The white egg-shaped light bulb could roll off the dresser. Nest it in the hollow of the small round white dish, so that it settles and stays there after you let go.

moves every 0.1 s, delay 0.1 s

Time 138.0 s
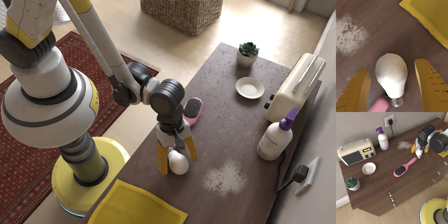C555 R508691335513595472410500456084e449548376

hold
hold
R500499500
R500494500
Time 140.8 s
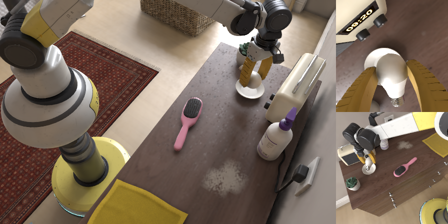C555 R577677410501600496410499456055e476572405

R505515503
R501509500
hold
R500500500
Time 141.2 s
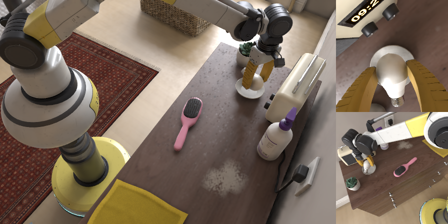C555 R579682412502600497410500456055e478575406

hold
R500500500
R500504500
R500508500
R499511500
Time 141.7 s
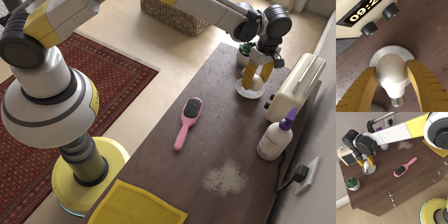C555 R579684412502600497410500456055e479576406

R499512500
R500511500
R500508500
R500505500
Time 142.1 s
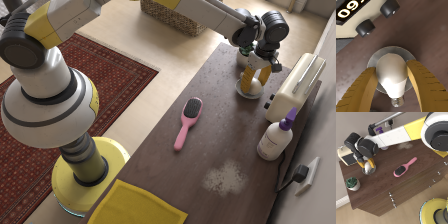C555 R579688412502600497410500456055e480578406

R500503500
hold
hold
hold
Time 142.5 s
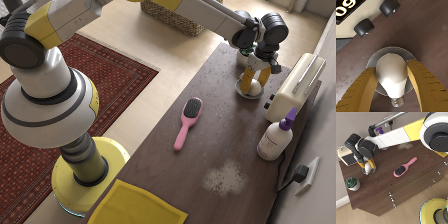C555 R579689412502600497410500456055e480579406

R500501500500500500522
hold
hold
hold
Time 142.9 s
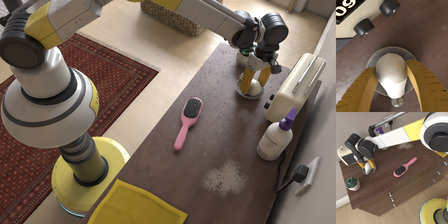C555 R579689412502600497410500456055e480579406

hold
hold
hold
hold
R500496500
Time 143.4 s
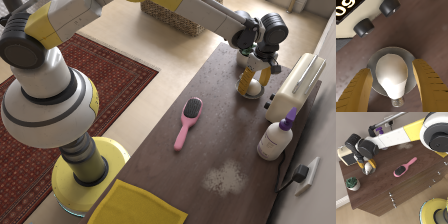C555 R579689412502600497410500456077e480579406

R500489500
R499479500
R497469500
R494459499
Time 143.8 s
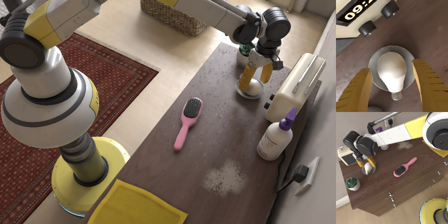C555 R579681412502600497410500456077e477574406

R489451499
R484453499
R481462499
R481473499
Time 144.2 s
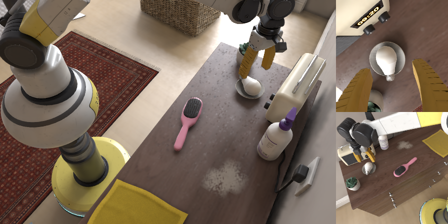C555 R573663411502600497410500456077e469562405

R484482499
R489491499
R494496499
hold
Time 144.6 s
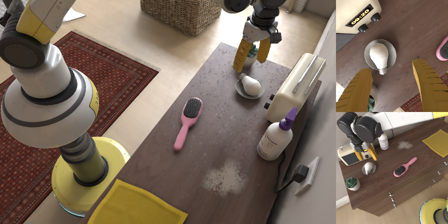C555 R568658411502600497410500456077e464557405

hold
hold
hold
hold
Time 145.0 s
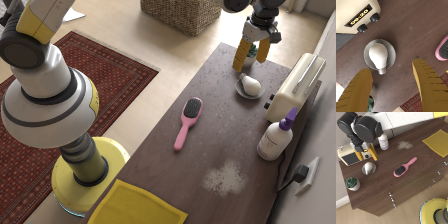C555 R568658411502600497410500456077e464557405

hold
hold
hold
hold
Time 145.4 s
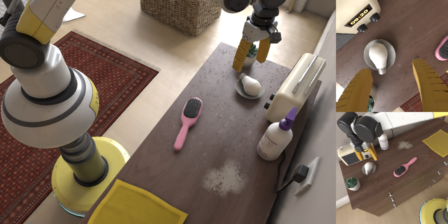C555 R568658411502600497410500456077e464557405

done
